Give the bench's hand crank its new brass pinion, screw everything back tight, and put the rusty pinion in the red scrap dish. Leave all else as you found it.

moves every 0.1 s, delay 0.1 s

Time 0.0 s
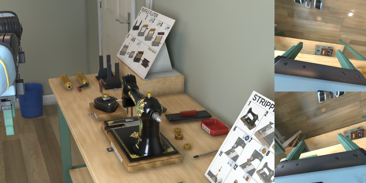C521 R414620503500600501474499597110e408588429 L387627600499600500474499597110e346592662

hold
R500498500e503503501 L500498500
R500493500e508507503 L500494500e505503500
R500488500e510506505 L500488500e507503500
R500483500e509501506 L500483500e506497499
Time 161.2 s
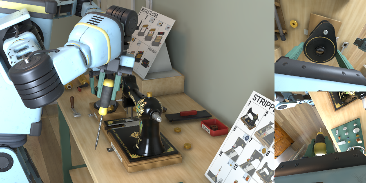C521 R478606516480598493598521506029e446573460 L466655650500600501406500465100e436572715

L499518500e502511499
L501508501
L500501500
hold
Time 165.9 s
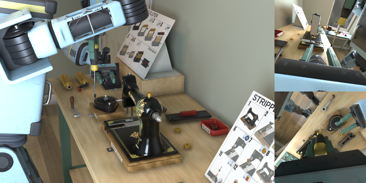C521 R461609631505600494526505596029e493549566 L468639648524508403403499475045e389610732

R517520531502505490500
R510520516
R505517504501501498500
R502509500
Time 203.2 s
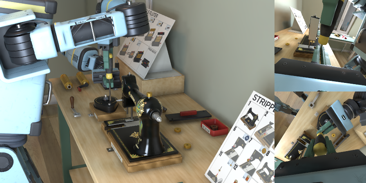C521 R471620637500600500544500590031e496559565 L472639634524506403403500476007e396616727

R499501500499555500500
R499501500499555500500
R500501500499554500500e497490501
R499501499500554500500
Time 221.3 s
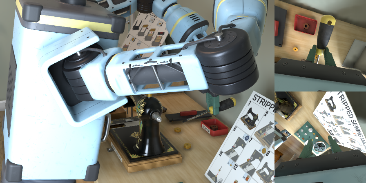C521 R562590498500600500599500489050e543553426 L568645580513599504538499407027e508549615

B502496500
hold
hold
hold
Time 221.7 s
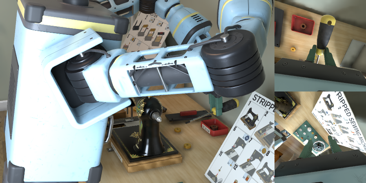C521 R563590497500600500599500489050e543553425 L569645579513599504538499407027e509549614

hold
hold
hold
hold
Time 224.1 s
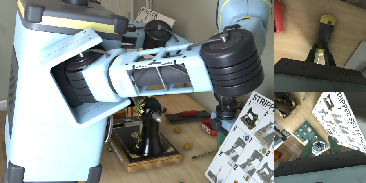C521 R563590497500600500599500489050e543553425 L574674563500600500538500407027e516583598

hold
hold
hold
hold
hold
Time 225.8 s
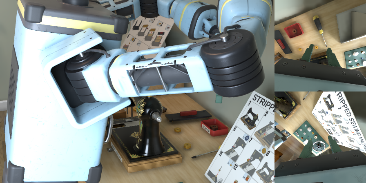C521 R563590497500600500599500489050e543553425 L562623564500600500472500404045e508549616

L450481506500520500500
L448483506500519501500
L448484506500519501500
L449484506500520501500
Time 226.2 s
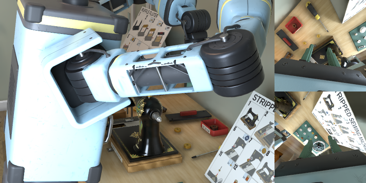C521 R563590497500600500599500489050e543553425 L540614566501600500444500417045e498541629

L449484506500520501500e477486522
L448484506500519501500e477487519
L448484506500519501500e477489518
L448484506500519501500e477491518
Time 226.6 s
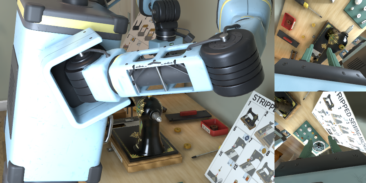C521 R563590497500600500599500489050e543553425 L517607568501600500422501438045e488535638

L449485505500519501500e478492516
L452485505500518502500e479493514
L461488505500515502500
L473492503500510501500
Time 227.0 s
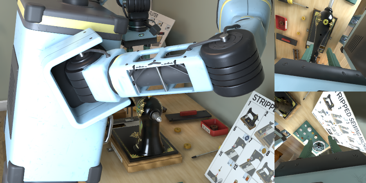C521 R563589497500600500599500489050e543553425 L497600571501600500408501461045e478532644

L486497501500505501500
hold
L500500500
hold
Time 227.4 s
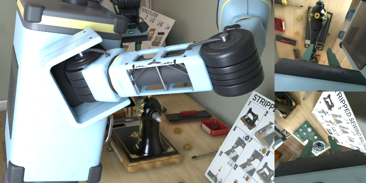C521 R563590497500600500599500489050e543553425 L493600571500600500406500466045e477531645

hold
B499502500
B498505500
B497509500
B495513500
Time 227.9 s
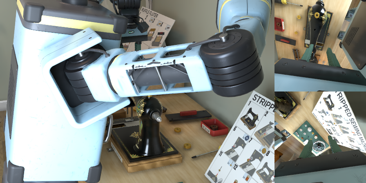C521 R562590498500600500599500489050e542553426 L492600572500600500406500465045e475531647

B494517500
B493520500
B492522500
B491525500
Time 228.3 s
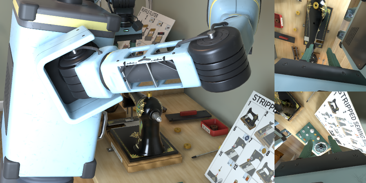C521 R557590505500600500599500489050e536553433 L487600578500600500406500465045e470531654

L499500500 B490528500
B489530500
B488532500
B487535500
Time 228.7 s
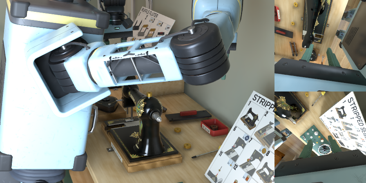C521 R548590515500600500599500489050e527553444 L478600589500600500406500465045e461531665

B487536500
B486537500
B486537500
B486538500
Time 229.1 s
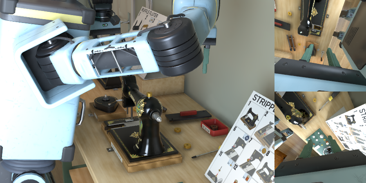C521 R537590528500600500599500489050e516553458 L467600602500600500406500465045e450531678

B486537500
B486537500
B487537500
B487536500
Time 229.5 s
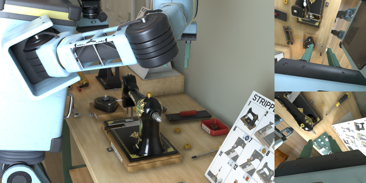C521 R526590542500600500599500489050e505553472 L456600616500600500406500465045e438531692

B487534500
B488532500
B489530500
B490527500
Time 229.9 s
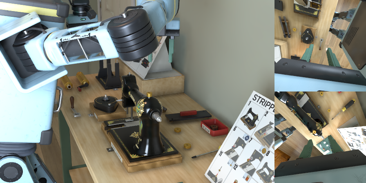C521 R515589554500600500599500489050e495553483 L445600628500600500406500465045e429531704

B491525501
B492522501
B493519500
B495515499
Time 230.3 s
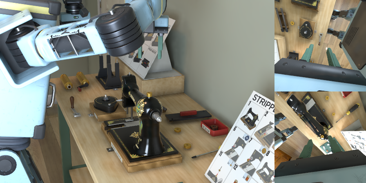C521 R508590564500600500599500489050e488553492 L438600637500600500406500465045e422531712

B496512500
B497509500
B498505500
hold
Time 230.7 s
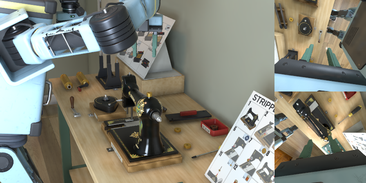C521 R505590567500600500599500489050e486553495 L435600641500600500406500465045e419531715

hold
hold
hold
hold
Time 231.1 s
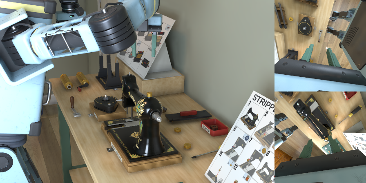C521 R505590567500600500599500489050e486553495 L435600641500600500406500465045e419531715

hold
hold
hold
L504509498
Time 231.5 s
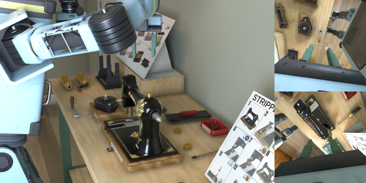C521 R505590567500600500599500489050e486553495 L435600641500600500406500465045e419531715

L508519497
L512530496
L513539495
L511544495e523519491
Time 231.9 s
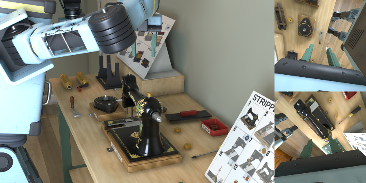C521 R505590567500600500599500489050e486553495 L439610640500600500406500465045e427538713

L508546496e522521491
L504546498e520524492
L500546499e518527493
L497546500e516529494
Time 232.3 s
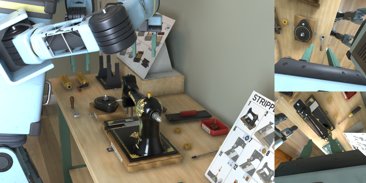C521 R505590567500600500599500489050e486553495 L442631638499600500406499465045e437548709

L494546501e514531495
L490544502e512532496
L488540502e509531497
L489531502e506525499
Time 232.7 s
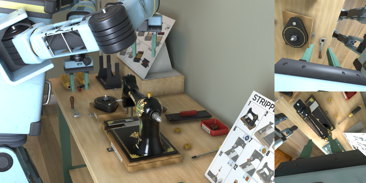C521 R505590567500600500599500489050e486553495 L439651639499600500406500465045e442562707

L492521502e503517499
L496511501
hold
hold
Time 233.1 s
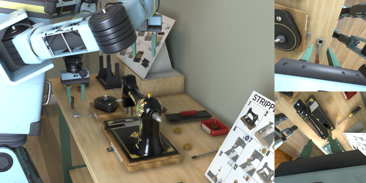C521 R505589567500600500599500489050e486553495 L436659640500600500406500465045e443567707

hold
L500510500499499499500
L499520500498498499500
L499526499498498500500
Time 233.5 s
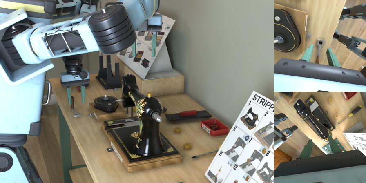C521 R505590567500600500599500489050e486553495 L436663640500600499407500464045e443571707

L500528499498498499500
L500524500
L500518500
L499510500
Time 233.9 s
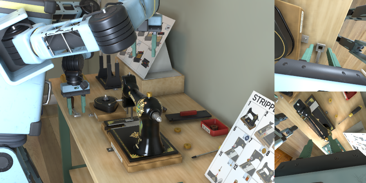C521 R505590567500600500599500489050e486553495 L436674639501600497407500462045e443581707

Le498506502
hold
hold
hold
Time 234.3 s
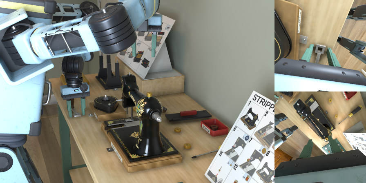C521 R505590567500600500599500489050e486553495 L435674640501600497407500462045e442582708

L500500500500499500460
L500500500500499500460
L500500500500500500460
L500500500500500500471
hold
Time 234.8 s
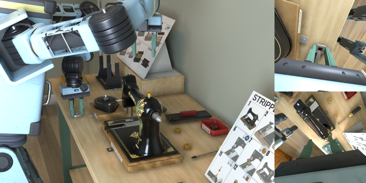C521 R505590567500600500599500489050e486553495 L435674639501600497408500461028e442582708

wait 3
L500490500
L501478500500501500500
L501466500501501500500
L502458501501501501500e498464503
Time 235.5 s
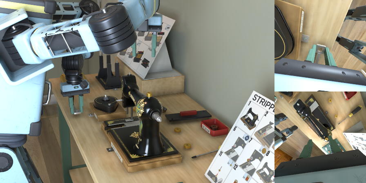C521 R505590567500600500599500489050e486553495 L436668640501600497407500462028e442576709

L512459506501501501500e494460506
L523466511501501501500e489465509
L533480516501501501500e488478510
L540491519501502500500e489488509
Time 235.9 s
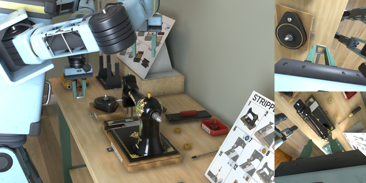C521 R505590567500600500599500489050e486553495 L443651643501600499407500463028e437561713

L542499519501502500500e493496506
L541501518501501500500e497499503
L531502514e499501501
L521501510501500500500
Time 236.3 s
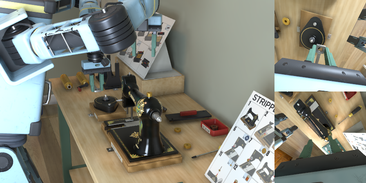C521 R505590567500600500599500489050e486553495 L460651651500600499406500465028e435561715

L511500505
hold
L500500500
hold
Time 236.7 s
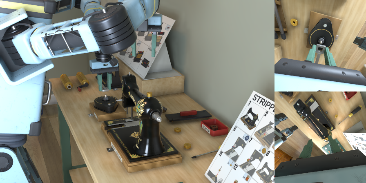C521 R505590567500600500599500489050e486553495 L464651653500600500406500465028e435561715

L500500500501500500500
L501502496504500498500
L501505492508499496500
L501508491508499496500
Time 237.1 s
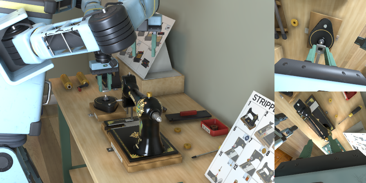C521 R505590567500600500599500489050e486553495 L465652651503600506406505465028e439560711

L501510493506499497500
L501511496
L500510500
L501506502
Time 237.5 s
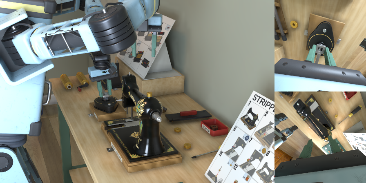C521 R505590567500600500599500489050e486553495 L465657650505599512407509465028e443563706

L502502503
L502501503
L502501503
L501501503
